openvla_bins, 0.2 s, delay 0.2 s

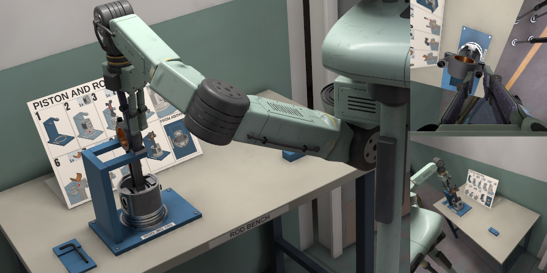R -161 -30 1494, 11 88 47, 75 23 -62, 19. Base. Camera 1711, -11 -88 -47

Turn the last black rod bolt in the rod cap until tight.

128 130 129 121 74 99 35 128 128 128
